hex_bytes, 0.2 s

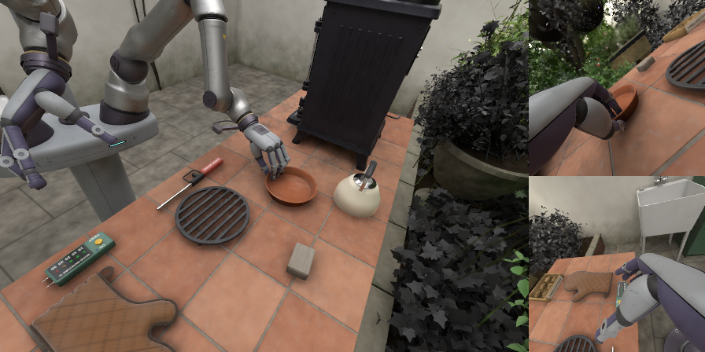R -302 276 323, 63 70 -33, -63 22 -74, 106, tips 16 -12 136, 28 115 137, 5 116 138, -18 116 134. L 63 458 528, 31 91 -29, -65 42 63, 6, tips 17 -43 136, 24 -66 138, 5 -64 138, -13 -68 134. Camera 478, 6 66 75, 100 -10 0

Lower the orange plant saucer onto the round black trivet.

800800800800800800000800800800800800800800800800800800800800800800800800800F808017EC7FF800800800800800800800800800
